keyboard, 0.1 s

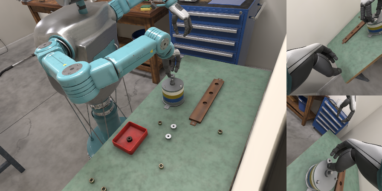R 54 482 690, 0 100 0, 58 0 81, 26, tips 15 26 124, 24 67 125, 7 67 125. L 132 436 955, 0 100 0, -80 0 61, 30, tips 15 -24 125, 23 -70 126, 6 -69 125. Base. Camera 606, -9 65 75, 99 14 0

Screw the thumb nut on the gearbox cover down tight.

R> f2 q12
